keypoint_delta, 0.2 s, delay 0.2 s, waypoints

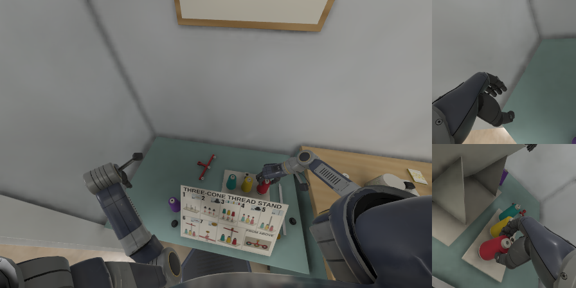R 254 696 304, -1 100 -1, -99 -1 10, 34, tips 15 21 124, 24 70 125, 6 71 125, -10 42 56, -22 42 51. L -379 568 255, 0 100 0, 76 0 -65, 50, tips 15 -15 124, 21 -79 126, 4 -79 125, -12 -80 122, -27 -82 109. Base. Camera 824, 0 78 62, 100 0 0

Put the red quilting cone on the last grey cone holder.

R498515499488499503516500500t502519495i499490498m500491497r501499501l500500500 L500500500502500496496499503t500500500i500500500m500500500r500500500l500500500 B501500500
